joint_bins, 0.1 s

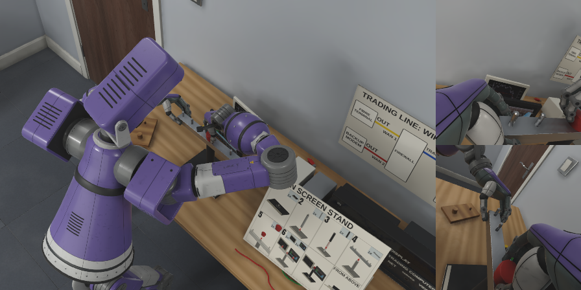R joints 134 57 -117 129 75 -43 32, 429 -105 1016, -1 -1 -100, 69 73 -1, 32, tips 16 25 124, 24 72 125, 6 72 125, -10 43 57. L joints 47 44 -32 115 74 -47 43, 465 41 983, -18 -80 -58, -98 22 0, 28, tips 15 -25 124, 21 -68 125, 4 -68 125, -12 -63 121. Torso joints 457. Base. Camera -533 -695 2320, 55 32 -77, 54 -84 3

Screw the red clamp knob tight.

124 121 134 135 110 102 176 43 128 128 128 128 128 128 128 128 128 128 128 128 128 128 128 128 128 128 128 36 128 128 128 128 128 128 128 128 128 128 128 128 128 128 128 128
